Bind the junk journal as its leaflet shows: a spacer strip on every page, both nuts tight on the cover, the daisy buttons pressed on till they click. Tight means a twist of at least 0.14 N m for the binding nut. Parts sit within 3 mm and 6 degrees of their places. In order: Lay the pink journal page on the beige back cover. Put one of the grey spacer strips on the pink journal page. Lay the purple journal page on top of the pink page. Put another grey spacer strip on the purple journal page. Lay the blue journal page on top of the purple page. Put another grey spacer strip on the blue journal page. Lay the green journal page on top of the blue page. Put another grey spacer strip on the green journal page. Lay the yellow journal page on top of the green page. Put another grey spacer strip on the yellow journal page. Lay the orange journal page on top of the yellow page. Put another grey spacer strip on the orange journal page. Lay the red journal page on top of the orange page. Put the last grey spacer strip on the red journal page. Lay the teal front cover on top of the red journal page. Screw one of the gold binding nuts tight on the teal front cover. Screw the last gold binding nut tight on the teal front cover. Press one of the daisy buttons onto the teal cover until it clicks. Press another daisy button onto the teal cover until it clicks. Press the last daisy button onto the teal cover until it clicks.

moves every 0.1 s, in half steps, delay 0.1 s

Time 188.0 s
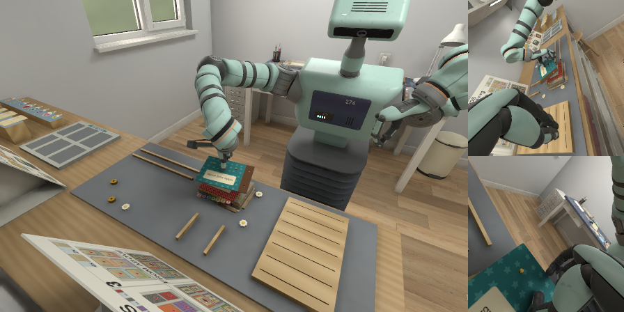C536 R498605389500600500522500598017t514519591i514559591m505538553e485548435 L594571369500600500600500506000t512466604i518458605m504459605e690519378

R509520510494526500500
R505514508494518498500
R504508506496510499500
hold
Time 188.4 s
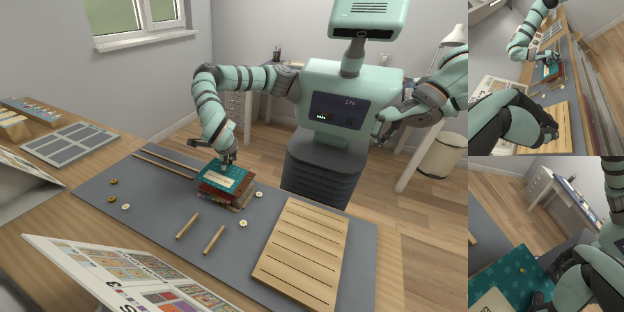C536 R500610390500600496540504592017t514519591i514559591m505538553e481555440 L594571369500600500600500506000t512466604i518458605m504459605e690519378

hold
hold
R501504503498500499500
R501512503
